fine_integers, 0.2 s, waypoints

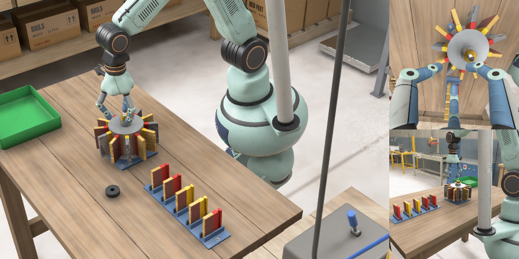R 409 164 184, 0 1 -100, -100 0 0, 52, tips 0 -34 147, 30 17 147, -30 17 146. Base. Camera 528 1509 1120, -20 -78 -60, -97 25 0
40884,16371,18436,-22189,22090,76,5231,0,-3406,14653,2952,1724,14676,-2974,1693,14638,0,0,0

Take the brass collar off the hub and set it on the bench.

39635,12952,17648,-22158,22297,70,5230,0,-3343,14607,2937,1728,14682,-2902,1623,14612,-13,11,0
